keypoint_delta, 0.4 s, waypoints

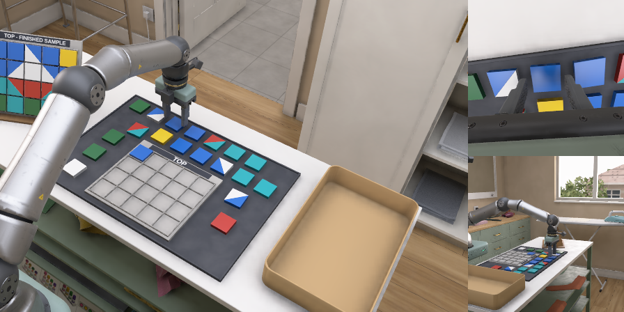R -107 919 1081, -1 100 0, 82 0 -57, 54. Base. Camera 1818, 5 70 71, 100 -7 0

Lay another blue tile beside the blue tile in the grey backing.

R500513499500501502499501501 B500500500
